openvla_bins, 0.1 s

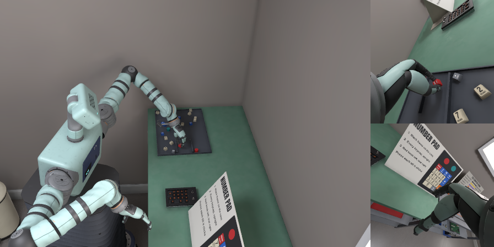R -182 375 1280, -3 77 63, 98 16 -14, 81, tips 13 -10 103, 18 89 104, 3 90 105. L -27 114 1892, 1 79 61, -74 -40 54, 4, tips 12 -28 105, 13 -52 105, 6 -38 53. Camera 1331, 3 -77 -63

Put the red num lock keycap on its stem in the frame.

128 128 128 128 128 128 255 128 128 128 128 128 128 128 128 128 131 141 112 128 138 135 0 128 128 128 128 128 128 128 128 128
